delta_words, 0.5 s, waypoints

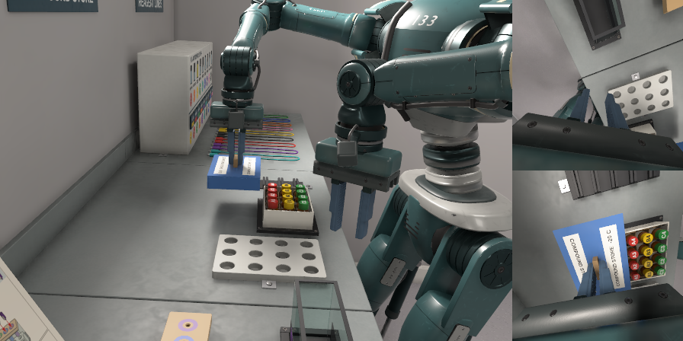R -29 306 973, 1 100 0, 100 -1 -1, 8. L 151 289 618, 0 100 0, -82 0 58, 30. Base. Camera 426, 2 32 95, 100 -5 0

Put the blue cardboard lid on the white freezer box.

R right 97 near 29 tipnear 3 tipright 4 close 7 L right 0 B500500500
